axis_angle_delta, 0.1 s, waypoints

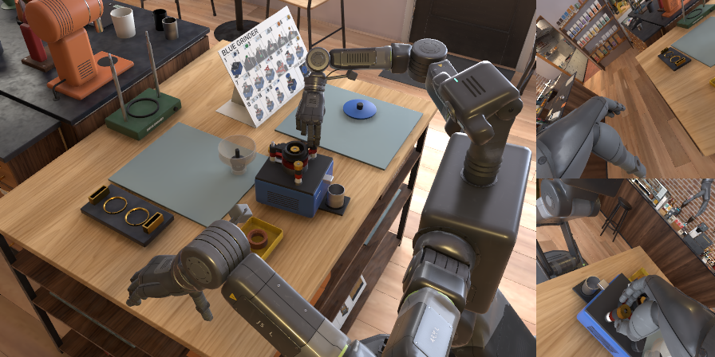R 455 -276 187, 0 0 -100, -25 97 0, 29, tips 15 25 124, 24 69 125, 6 69 125, -10 40 66, -21 39 60. L 398 486 409, 0 0 -100, -100 0 0, 96, tips 15 12 123, 21 -106 124, 4 -106 125, -13 -107 122, -28 -104 102. Base. Camera 27 858 1142, 34 -65 -68, -90 -44 -2

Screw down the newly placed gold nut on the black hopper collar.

right rotation: 0.00 -0.01 1.00 54.6; gripper: 2.9; thumb: 0.0 0.0 0.0; index: 0.0 -0.1 0.0; ring: 0.0 0.0 -0.1; little: 0.0 0.0 0.0
left position: 0.0 0.1 -0.1; rotation: -0.67 0.73 0.12 0.2
base: 0.0 0.0 0.0
